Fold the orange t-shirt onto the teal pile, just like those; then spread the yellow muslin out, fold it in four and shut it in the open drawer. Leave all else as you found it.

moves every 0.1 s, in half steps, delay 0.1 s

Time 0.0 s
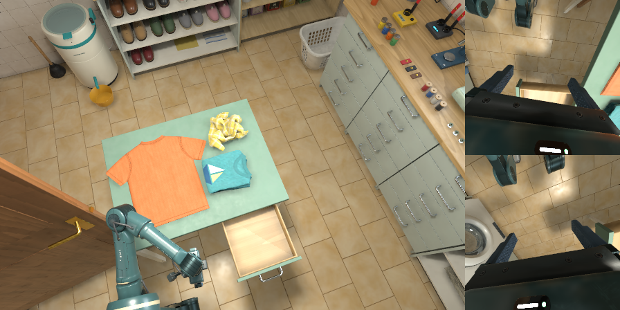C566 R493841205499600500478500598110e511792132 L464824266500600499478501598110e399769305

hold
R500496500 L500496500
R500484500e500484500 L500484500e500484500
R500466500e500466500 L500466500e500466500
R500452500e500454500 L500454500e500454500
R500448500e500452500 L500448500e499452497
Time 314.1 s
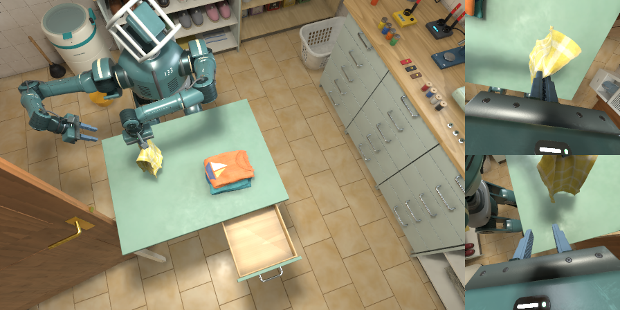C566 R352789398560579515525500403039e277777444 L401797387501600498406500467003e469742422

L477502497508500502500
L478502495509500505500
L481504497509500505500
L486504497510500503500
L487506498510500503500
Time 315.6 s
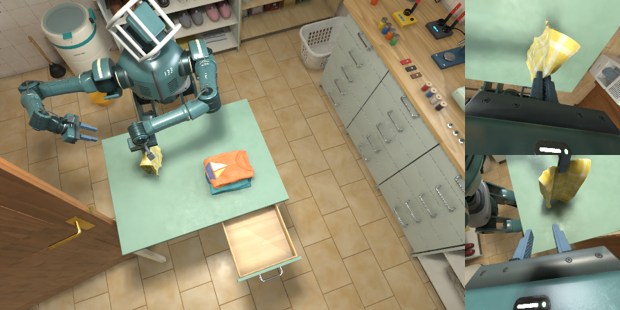C566 R352789398560579515525500403039e277777444 L403809390488599512406492467003e477752418

L530526511498500508500
L533524510498500508500e548508511
L533524510498500508500
L532526512498500508500
L532528512496500507500
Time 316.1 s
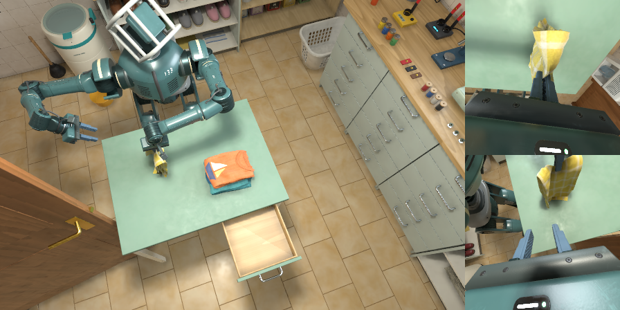C566 R352789398560579515525500403039e277777444 L412816393480597510407484467003e490756421

L529528510495500509500
L529528510495500509500
L529530510496500507500
L529532510495500506500
L527532509495500506500
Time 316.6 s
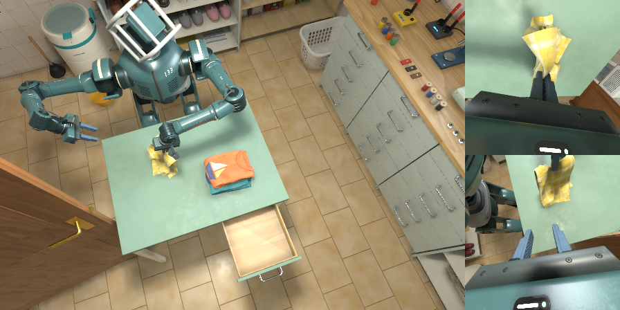C566 R352789398560579515525500403039e277777444 L419824396473596506408476468003e502761426

L527532509494500508500
L528532507494498508500
L527530509496498507500
L525528508497500505500
L525526508497500505500
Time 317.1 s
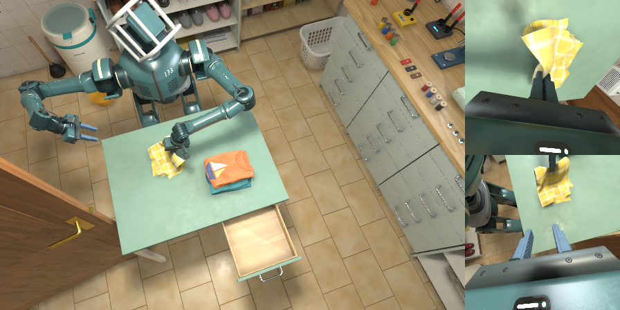C566 R352789398560579515525500403039e277777444 L427832398467594501410469469003e511766431

L525526508497500505500
L523526507497500505500
L521526506497500505500
L521522506496500504500
L521520506496498504500
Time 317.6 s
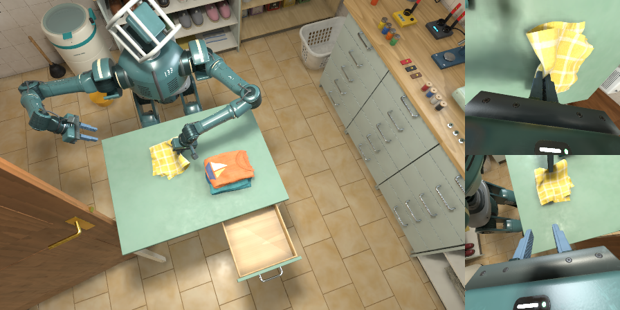C566 R352789398560579515525500403039e277777444 L433839400462593498412463470003e518771437

L521520508497498505500
L519518507
L517514506498500504500
L515512505498500504500
L515512505498500504500
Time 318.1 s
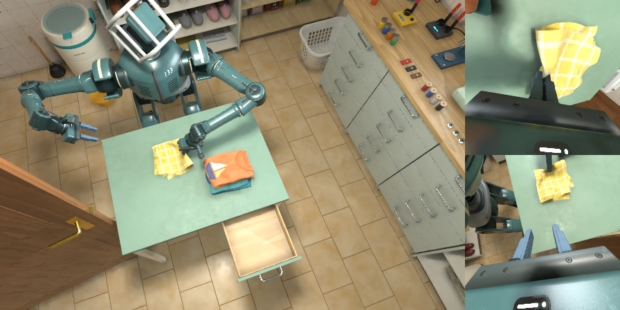C566 R352789398560579515525500403039e277777444 L438843402458591496414459470003e523775442

L515510505
L513508505501500503500
hold
hold
L500502500
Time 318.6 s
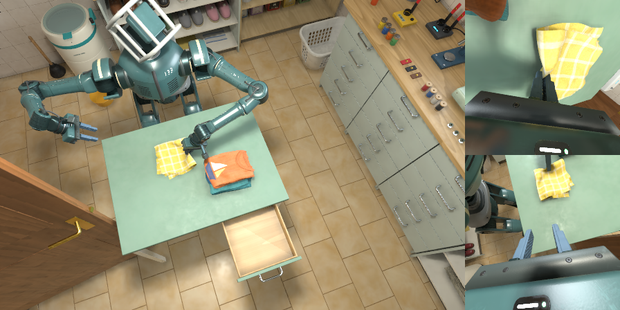C566 R352789398560579515525500403039e277777444 L440845403457590496415458470003e525776445

hold
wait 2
R503500499501500498503 L495488497501500494500e488480485
R504502497499500497504e499498502 L487476495501500489500
R504504497500500496500 L483468494503500486500
R506504496 L482466495505500485500
